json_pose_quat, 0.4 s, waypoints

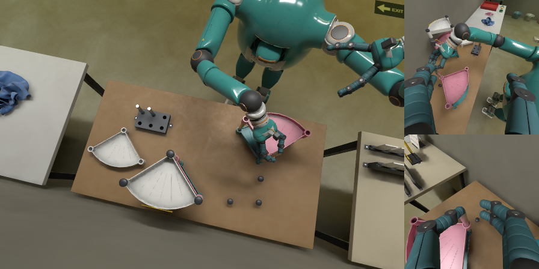R 604 173 369, 38 70 -60, 88 -47 1, 27, tips 0 -22 144, 12 23 147, -12 23 147. L 344 205 578, 41 -70 -58, -86 -51 0, 126, tips 0 75 145, 12 -74 147, -12 -74 147. Base. Camera 817 -18 1208, -19 -10 -98, -41 91 -1
{"right": {"position": [0.604, 0.173, 0.369], "rotation": [0.225, -0.767, -0.463, -0.384], "gripper": 0.027, "thumb": [0.000, -0.022, 0.144], "index": [0.012, 0.023, 0.147], "middle": [-0.012, 0.023, 0.147]}, "left": {"position": [0.344, 0.205, 0.578], "rotation": [0.227, 0.770, -0.443, 0.399], "gripper": 0.126, "thumb": [0.000, 0.075, 0.145], "index": [0.012, -0.074, 0.147], "middle": [-0.012, -0.074, 0.147]}, "base": [0.000, 0.000, 0.000]}

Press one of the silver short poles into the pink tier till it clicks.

{"right": {"position": [0.605, 0.173, 0.372], "rotation": [0.212, -0.774, -0.468, -0.371], "gripper": 0.031, "thumb": [0.000, -0.025, 0.147]}, "left": {"position": [0.347, 0.205, 0.578], "rotation": [0.226, 0.768, -0.447, 0.399]}}
